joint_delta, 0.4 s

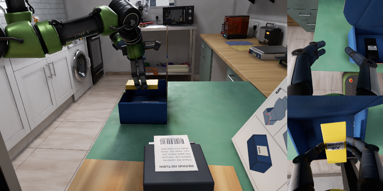R joints -37 20 81 27 -71 122, 522 157 117, 15 -1 -99, 0 -100 1, 50, tips 0 -33 144, 12 34 146, -12 34 146. L joints 41 -6 108 54 -101 41, 487 376 141, 67 0 -75, -6 -100 -6, 50, tips 0 34 145, 12 -33 146, -12 -33 147. Torso joints 708. Base. Camera 609 -527 351, -11 92 -38, 99 10 -5

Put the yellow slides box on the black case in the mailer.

R481526458496527509485t500526492i500477494m500476494 L500499501500500500501t500500500i500500500m500500500 B500500500
